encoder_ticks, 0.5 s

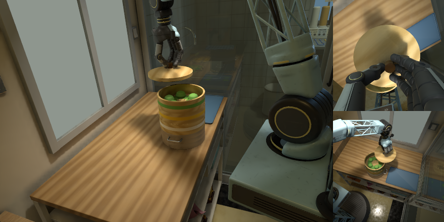R joints 10 18 -9 97 -1 65 91, 658 -211 362, -1 -6 -100, -34 -94 6, 21, tips 0 -20 175, 30 13 176, 0 24 179, -30 14 176. Torso joints 486. Camera 11 672 654, 55 -70 -45, -81 -58 -8
2167,2252,1943,3146,2039,2788,3083,21,0,-20,175,30,13,176,0,24,179,-30,14,176,486

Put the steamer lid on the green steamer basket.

2126,2134,1948,3326,2016,2734,3136,5,0,-13,173,30,13,176,0,11,175,-30,14,176,486
